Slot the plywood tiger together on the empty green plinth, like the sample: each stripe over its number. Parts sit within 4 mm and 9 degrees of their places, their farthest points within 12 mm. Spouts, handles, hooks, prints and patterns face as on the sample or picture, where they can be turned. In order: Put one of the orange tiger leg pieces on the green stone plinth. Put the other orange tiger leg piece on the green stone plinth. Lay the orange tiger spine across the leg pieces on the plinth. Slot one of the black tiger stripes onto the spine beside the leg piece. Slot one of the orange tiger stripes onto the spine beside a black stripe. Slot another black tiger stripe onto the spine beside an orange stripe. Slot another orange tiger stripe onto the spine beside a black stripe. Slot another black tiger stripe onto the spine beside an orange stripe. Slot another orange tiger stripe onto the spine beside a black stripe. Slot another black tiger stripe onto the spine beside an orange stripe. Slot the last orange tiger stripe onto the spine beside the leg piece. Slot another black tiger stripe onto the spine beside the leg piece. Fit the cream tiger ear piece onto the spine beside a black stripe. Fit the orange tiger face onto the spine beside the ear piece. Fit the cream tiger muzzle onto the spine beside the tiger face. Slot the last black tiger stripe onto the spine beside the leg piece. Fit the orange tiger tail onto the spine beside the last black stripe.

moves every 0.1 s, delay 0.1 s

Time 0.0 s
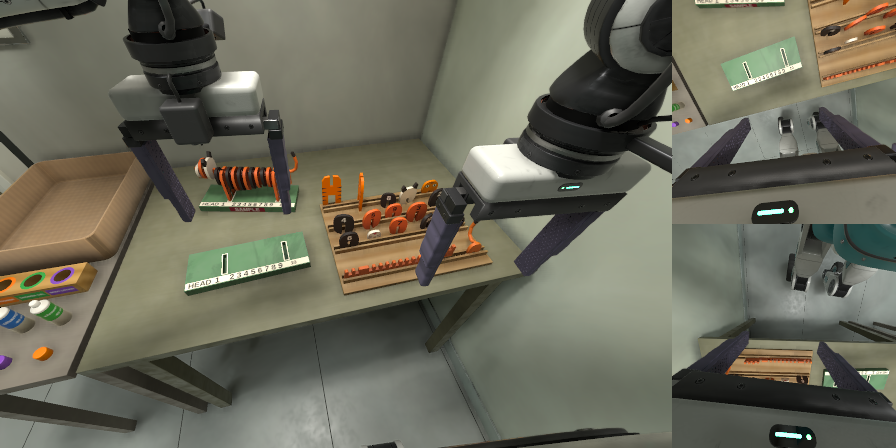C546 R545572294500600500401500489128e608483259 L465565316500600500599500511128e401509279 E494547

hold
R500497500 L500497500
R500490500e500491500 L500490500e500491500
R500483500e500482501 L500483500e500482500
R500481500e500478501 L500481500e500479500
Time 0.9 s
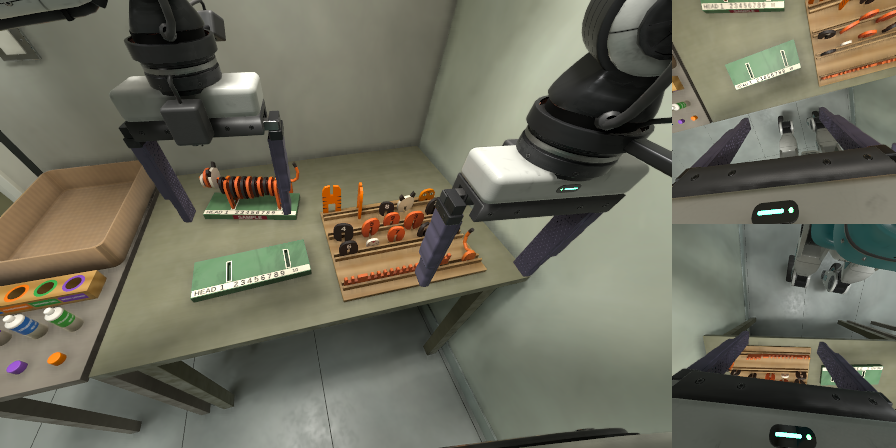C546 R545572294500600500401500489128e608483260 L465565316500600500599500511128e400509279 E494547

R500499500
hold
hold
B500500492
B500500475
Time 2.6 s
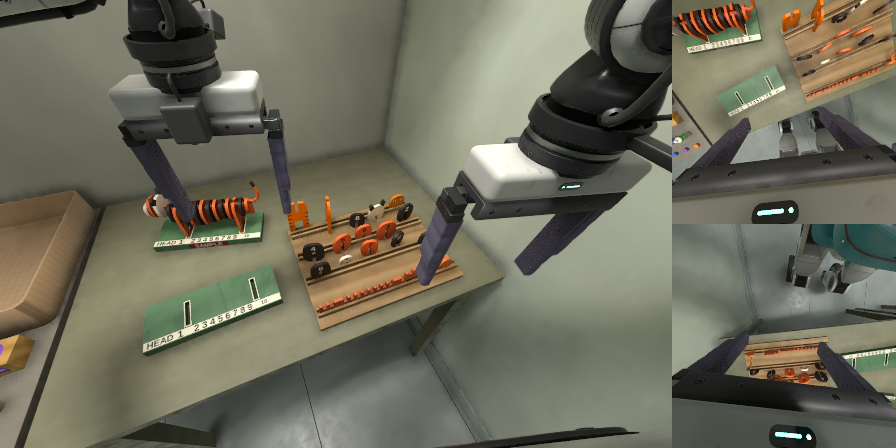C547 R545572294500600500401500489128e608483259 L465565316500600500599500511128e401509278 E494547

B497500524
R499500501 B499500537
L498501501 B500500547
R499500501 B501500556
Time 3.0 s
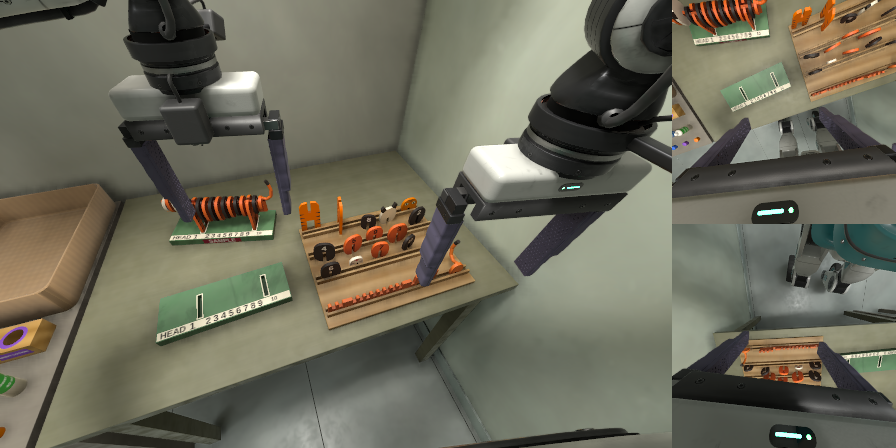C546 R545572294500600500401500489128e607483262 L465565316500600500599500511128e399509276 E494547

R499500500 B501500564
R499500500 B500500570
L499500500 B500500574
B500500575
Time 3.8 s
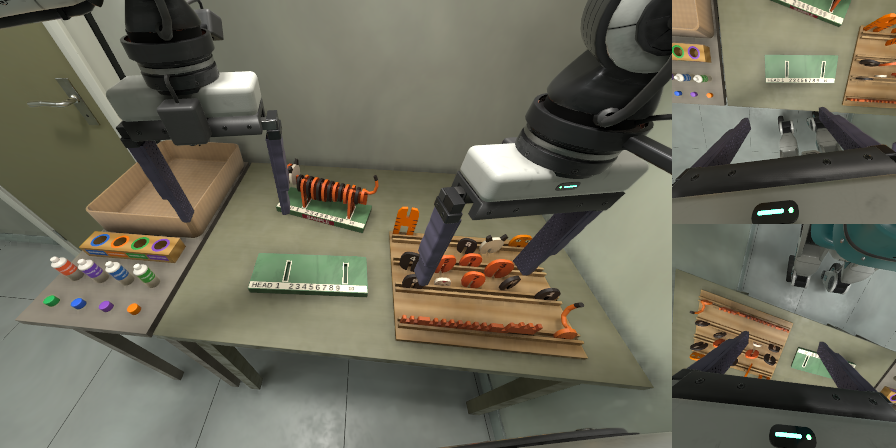C546 R545572294500600500401500489128e607482262 L465565316500600500599500511128e399509276 E494547

B500500548
L501500500 B500500537
B500500525
B500500512
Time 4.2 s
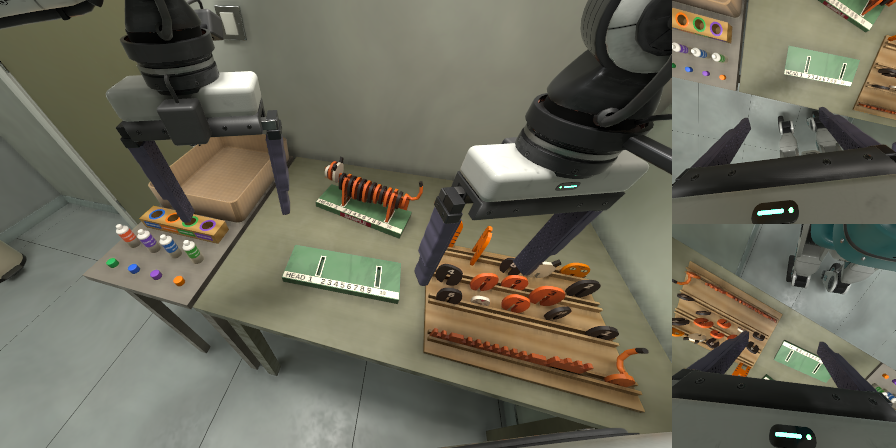C546 R545572294500600500401500489128e608482260 L465565316500600500599500511128e400509278 E494547

R501500499 L501500501
hold
R501500500 L501500500
hold
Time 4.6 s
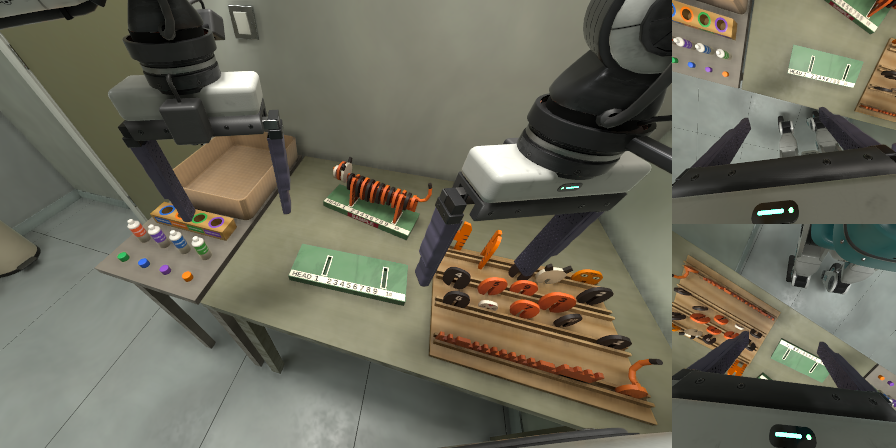C546 R545572294500600500401500489128e608483259 L465565316500600500599500511128e400509279 E494547

hold
E497500
E479502
E449504
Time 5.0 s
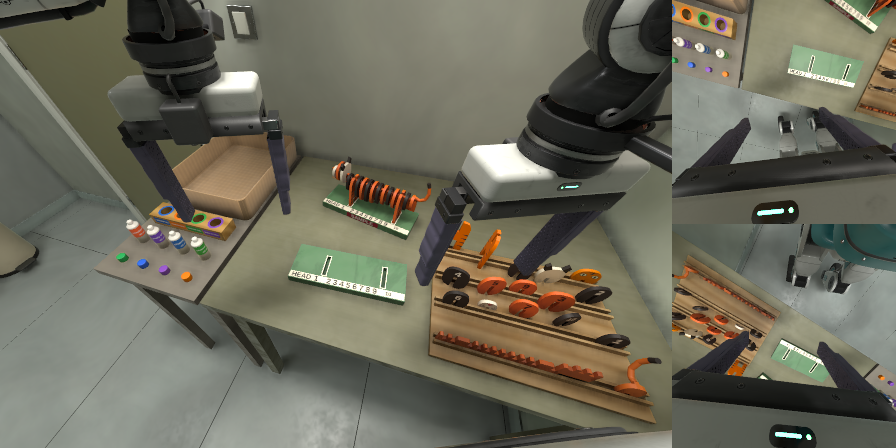C547 R544572295500600500401500487128e608483262 L463565315500600500599500513128e399509276 E492547

E419506
E401507
E404507
E426506
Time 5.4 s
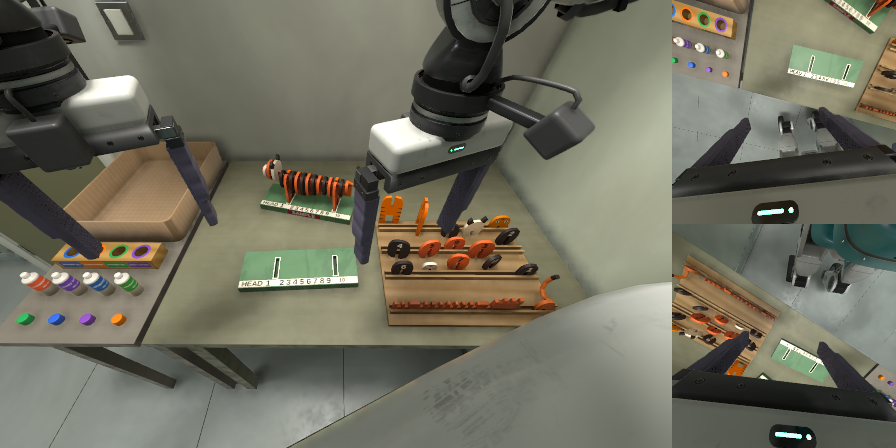C548 R516571307500600500413500451128e588482300 L434564296500600500587500549128e389508236 E471549

hold
hold
hold
hold
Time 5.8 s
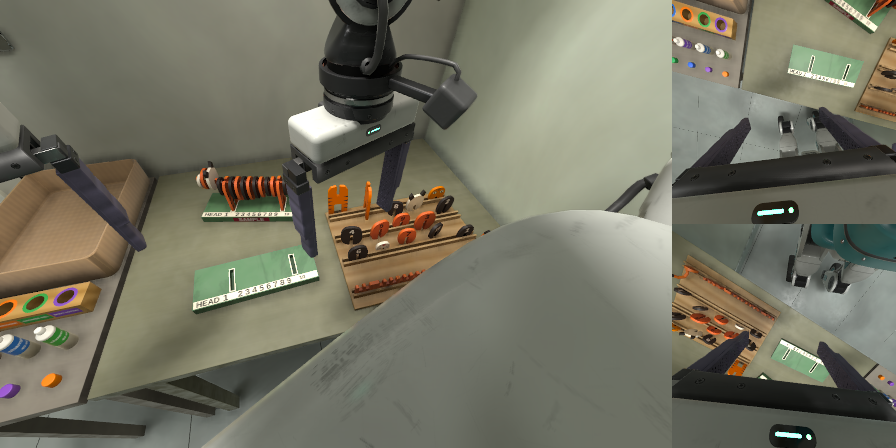C549 R505571309500600500421500439128e577482312 L425564285500600500579500561128e389508220 E462549

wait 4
R500499503500501501500
R501496508501503502500
R502494515502505502500
R503491521502506503500e513503495
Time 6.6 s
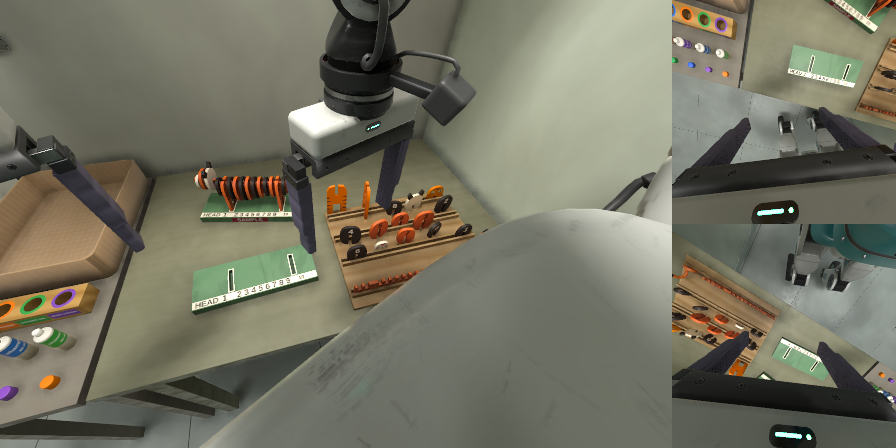C549 R505570311498600501419499441128e580483312 L425564285500600500579500561128e389508220 E462549

R504489526502508505500e519505493
R507487531503510506500e523508493
R511486535503512507500e525511494
R515485539503513508500e528515493
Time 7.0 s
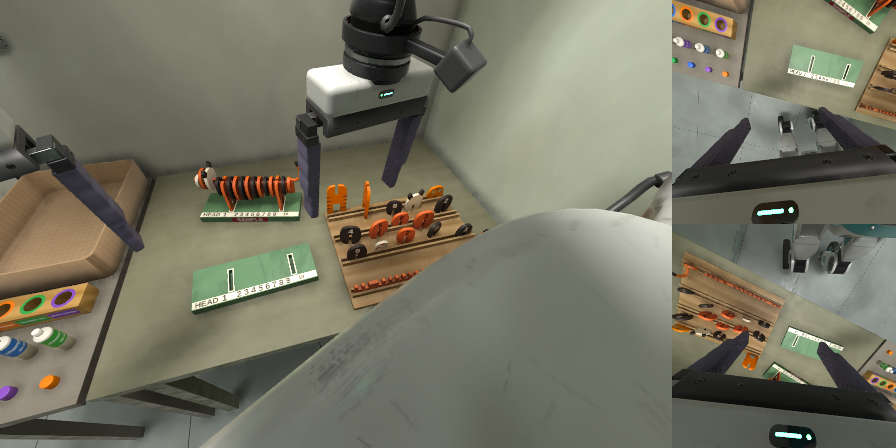C549 R507566322491600504413495451128e586485310 L425564285500600500579500561128e390508220 E462549

R519486541502514508500e528519493
R523489541501515508500e528523493
R526492542500515509500e527526494
R528496541499515509500e526530496
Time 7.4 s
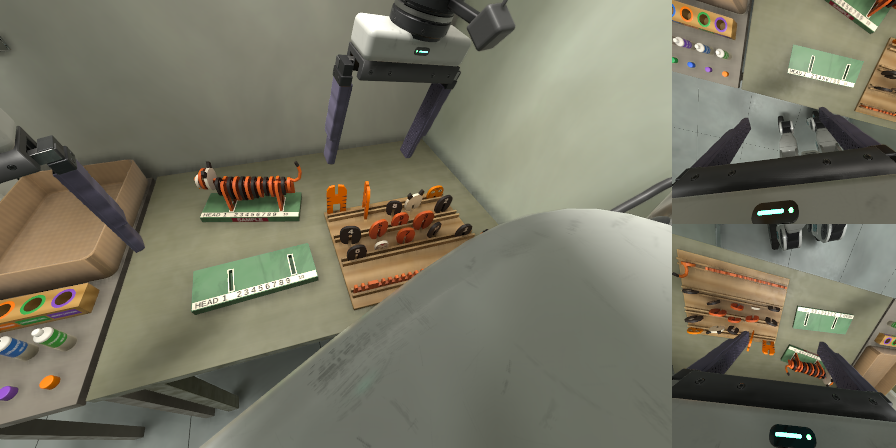C549 R517559342478597510405482473128e603497306 L425564285500600500579500561128e390508220 E462549

R529503538498515509500e523535498
R528510535497514508500e519538501
R525517533495512507500e515541504
R520524529494510507500e508542508
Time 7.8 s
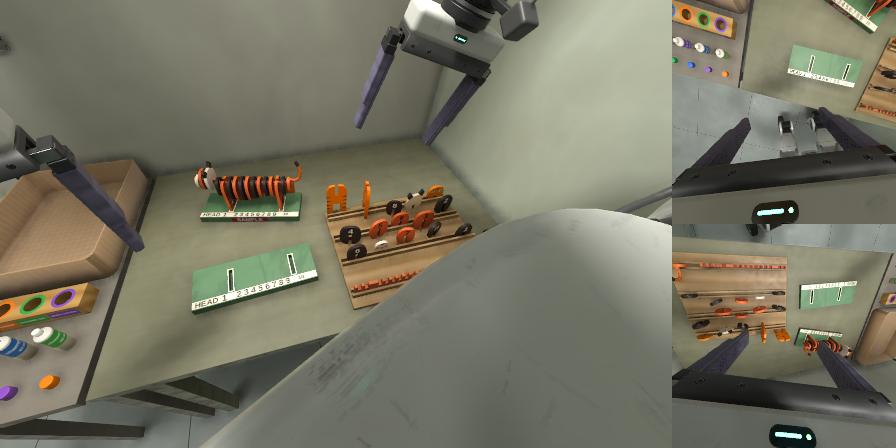C549 R529562358467594511406467495128e611515307 L425564285500600500579500561128e389508220 E462549

R513530525493508506500e503541510
R505534520493506504500e496541516
R497537516492503502500
R489537513492501501500e483537522
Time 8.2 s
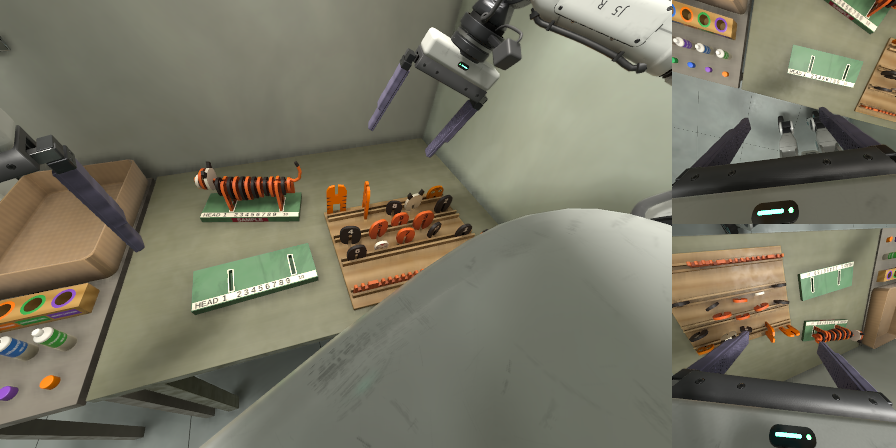C549 R533575369459591504409459509128e610534313 L425564285500600500579500561128e389508220 E462549

R482536510493499499500e478531523
R476532508495496497500e473522524
R472528507496495496500e469518524
R471524506497494494500e466514523
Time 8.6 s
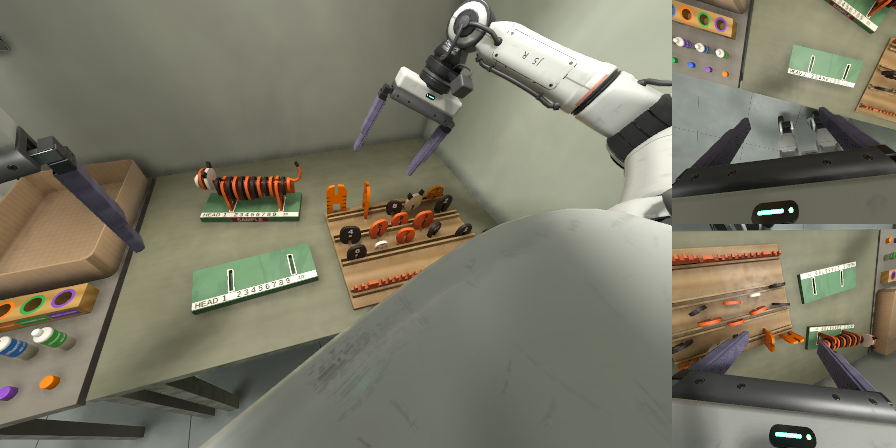C549 R525590373461592493408462510128e598545324 L425564285500600500579500561128e389508220 E462549

R472519505499493493500e465507522
R473513505501493492500e466499520
R475508506502493491500e466494518
R478504508503493491500e466492516
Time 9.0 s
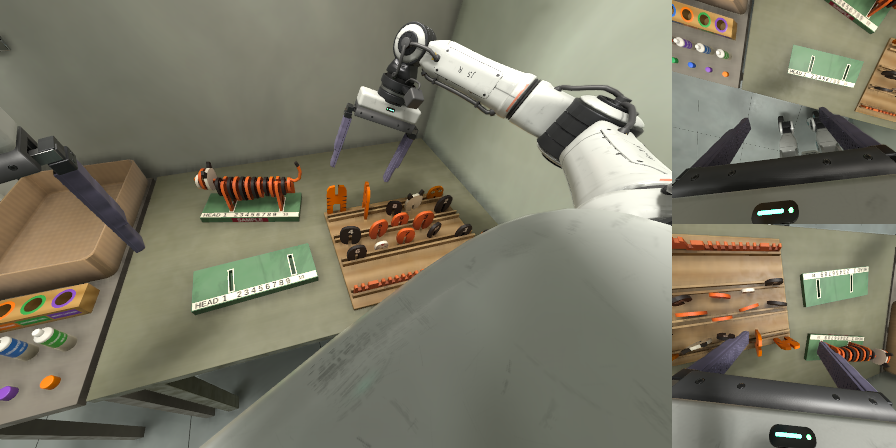C549 R512598375473595488404473500128e582546333 L425564285500600500579500561128e389508220 E462549

R482500509504494491500e469490513
R485496509505495491500e474488509
R487494509506496491500e475487508
R490493509506497492500e477487507
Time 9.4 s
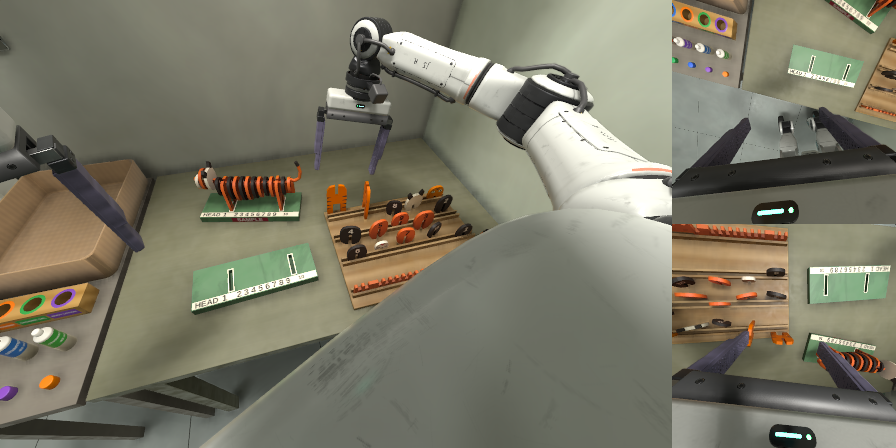C549 R504598379488599492401487490128e569541338 L425564285500600500579500561128e390508220 E462549

R493492509505497493500e482490504
R495492508504498495500e486490503
R496494505503498496500e490491502
R498495504503499497500
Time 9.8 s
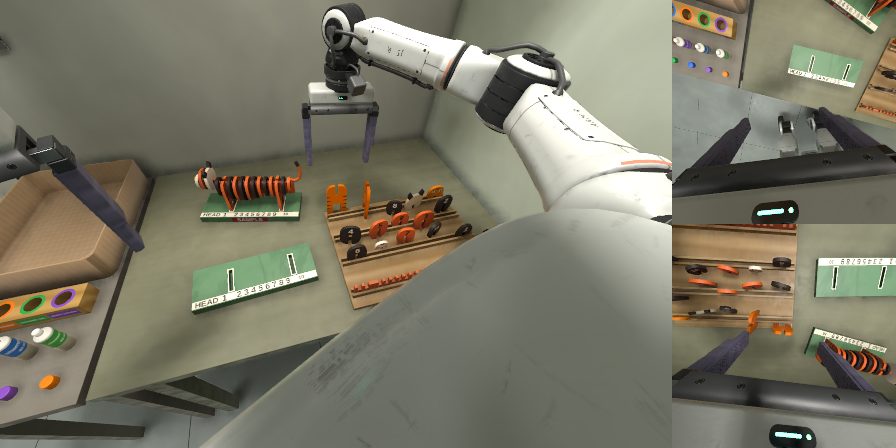C549 R502595383497600498401497486128e563537339 L425564285500600500579500561128e390508220 E462549

hold
R500499501
hold
R499500500
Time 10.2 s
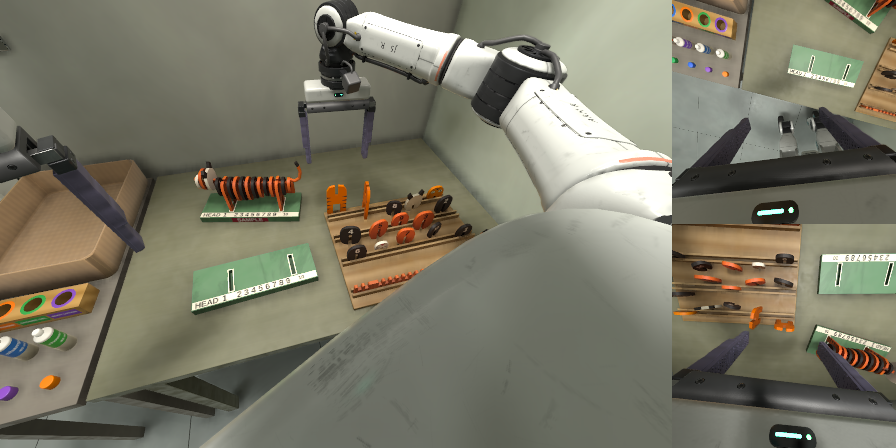C549 R501593384500600500401500485128e561535340 L425564285500600500579500561128e389508220 E462549

hold
R500502500500500500460 L499500498
R500508500500500500460 L496500493
R500515500500500500460 L492500486
R500525499 L485500477
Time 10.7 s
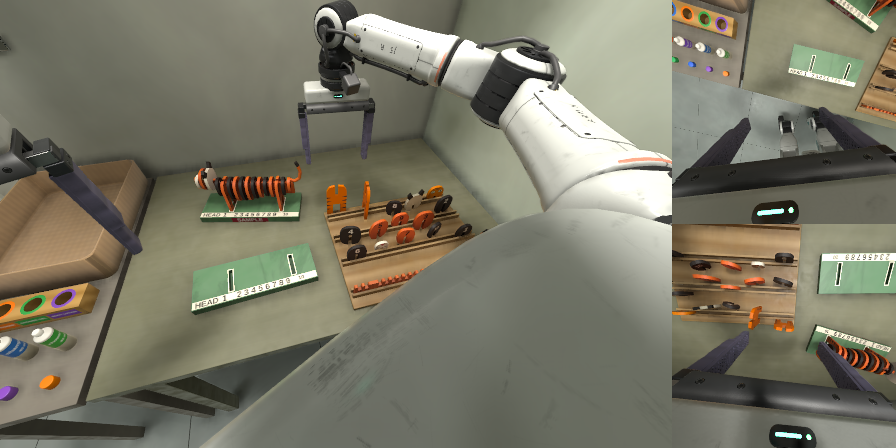C549 R501595384500600500401500485128e561536340 L424564284500600500579500561128e389508219 E462549

R500532499500499500460 L480500468
R500531500500499500476 L477500460
R500525500500500500500 L474500456
R500518500 L473500455e492509451
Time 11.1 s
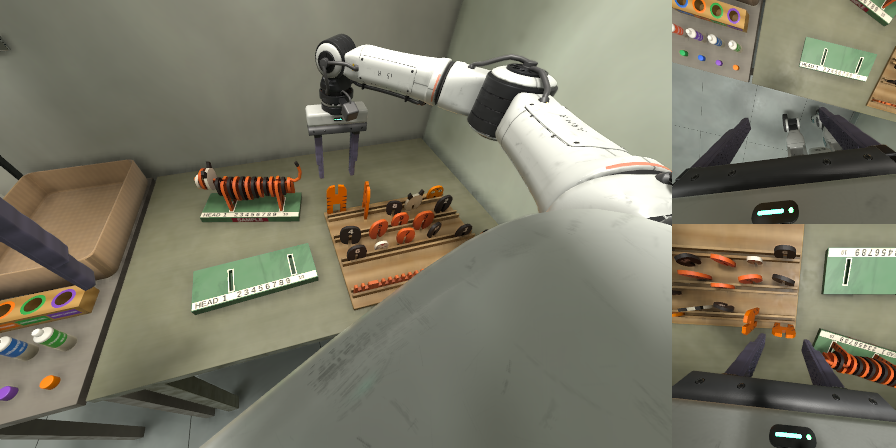C549 R501607384500600500401500485068e562541339 L416564270500600501579500561128e383511204 E462549

R500512500 L474500457e496508453
L477500461
R500501500 L481500468
L486500477
